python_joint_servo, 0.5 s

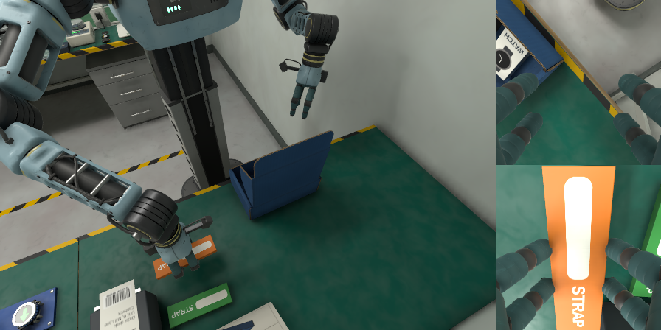R joints 51 50 -78 83 67 -69 43, 476 -291 74, 1 0 -100, 99 -13 1, 38, tips 19 -27 130, 19 28 131, -19 27 131, -19 -27 131. L joints -22 36 -2 138 42 -94 -24, 309 215 167, 11 -24 -96, -57 78 -26, 61, tips 19 39 131, 19 -39 131, -19 -39 131, -19 39 131. Torso joints 845. Base. Camera 724 -239 659, -53 31 -79, 56 83 -5
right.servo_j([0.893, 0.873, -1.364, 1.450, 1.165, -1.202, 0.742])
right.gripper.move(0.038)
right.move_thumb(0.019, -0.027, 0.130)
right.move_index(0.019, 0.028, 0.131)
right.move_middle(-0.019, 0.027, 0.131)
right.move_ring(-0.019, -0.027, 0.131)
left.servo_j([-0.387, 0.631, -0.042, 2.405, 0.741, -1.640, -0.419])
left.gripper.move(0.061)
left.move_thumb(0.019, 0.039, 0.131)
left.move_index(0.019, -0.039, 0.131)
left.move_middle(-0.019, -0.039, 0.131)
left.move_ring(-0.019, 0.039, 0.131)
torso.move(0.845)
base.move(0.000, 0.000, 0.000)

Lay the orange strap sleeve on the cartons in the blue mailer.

right.servo_j([0.904, 0.990, -1.409, 2.055, 1.059, -1.390, 1.226])
right.gripper.move(0.024)
right.move_thumb(0.019, -0.013, 0.126)
right.move_index(0.019, 0.004, 0.123)
right.move_middle(-0.019, 0.004, 0.123)
right.move_ring(-0.019, -0.004, 0.123)
left.servo_j([-0.384, 0.631, -0.042, 2.405, 0.741, -1.643, -0.417])
